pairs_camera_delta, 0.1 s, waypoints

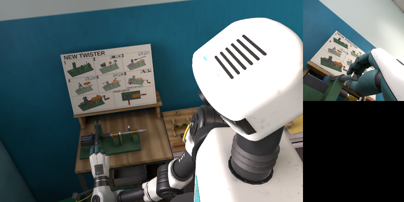R -237 212 1109, -12 -42 90, -9 -90 -43, 3, tips 15 36 125, 24 59 126, 6 50 122, -10 43 56, -22 41 51. Base. Camera 911, -7 -81 -59

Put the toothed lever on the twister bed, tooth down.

position x=+0 y=+0 z=+0 rotation rx=-0.9 ry=+0.4 rz=-0.2 grip=+9 thumb thumb_x=+1 thumb_y=-6 thumb_z=+0 index index_x=+0 index_y=+5 index_z=+0 middle middle_x=+0 middle_y=+6 middle_z=+1 ring ring_x=+0 ring_y=+0 ring_z=+0 little little_x=+1 little_y=-2 little_z=+2 | base forward=+1 left=+0 turn_left=+0.1
